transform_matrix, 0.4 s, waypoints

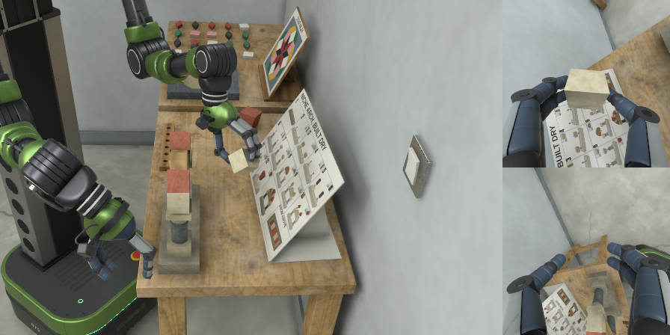R 692 -351 1017, 22 3 -97, -90 -39 -22, 61, tips 0 -39 145, 12 38 146, -12 38 146. L 664 44 1030, 74 -12 -66, -67 -13 -73, 45, tips 0 31 145, 12 -31 146, -12 -31 146. Base. Camera 1207 -760 1772, -43 66 -62, 81 58 7
right matrix: 0.386 -0.896 0.221 0.692 -0.921 -0.388 0.034 -0.351 0.055 -0.217 -0.975 1.017; gripper: 0.061; thumb: 0.000 -0.039 0.145; index: 0.012 0.038 0.146; middle: -0.012 0.038 0.146
left matrix: -0.005 -0.674 0.739 0.664 -0.984 -0.127 -0.122 0.044 0.176 -0.728 -0.663 1.030; gripper: 0.045; thumb: 0.000 0.031 0.145; index: 0.012 -0.031 0.146; middle: -0.012 -0.031 0.146
base: 0.000 0.000 0.000

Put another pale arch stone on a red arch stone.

right matrix: 0.387 -0.895 0.221 0.693 -0.920 -0.390 0.035 -0.351 0.055 -0.217 -0.975 1.016; thumb: 0.000 -0.040 0.145; index: 0.012 0.039 0.146; middle: -0.012 0.039 0.146
left matrix: -0.634 -0.406 0.658 0.631 -0.752 0.525 -0.400 0.018 -0.183 -0.748 -0.638 1.053; gripper: 0.030; thumb: 0.000 0.016 0.141; index: 0.012 -0.019 0.144; middle: -0.012 -0.019 0.144
